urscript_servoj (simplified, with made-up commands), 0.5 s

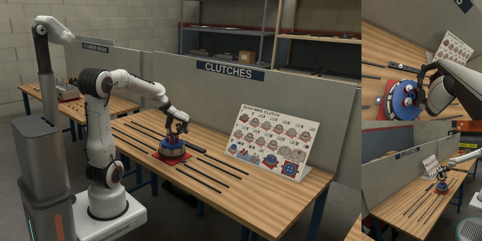R joints -22 -7 121 -48 51 50, 544 118 120, -2 1 -100, 93 -36 -3, 0, tips 22 52 154, 38 76 155, 9 61 97, -14 57 86, -30 57 78. Torso joints 389. Base. Camera -379 -932 755, 62 69 -36, 75 -66 2
servoj([-0.3803, -0.1248, 2.1111, -0.8379, 0.8970, 0.8725])
rq_move(255)
set_thumb([0.022, 0.052, 0.154])
set_index([0.038, 0.076, 0.155])
set_middle([0.009, 0.061, 0.097])
set_ring([-0.014, 0.057, 0.086])
set_little([-0.030, 0.057, 0.078])
set_torso([0.389])
set_base([0.000, 0.000, 0.0000])

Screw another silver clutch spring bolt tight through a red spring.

servoj([-0.4167, 0.1371, 1.7768, -0.9366, 1.6063, 1.3929])
set_thumb([0.029, 0.070, 0.144])
set_index([0.030, 0.062, 0.147])
set_middle([0.009, 0.061, 0.091])
set_ring([-0.014, 0.059, 0.081])
set_little([-0.030, 0.059, 0.073])
set_base([0.000, 0.000, -0.0001])
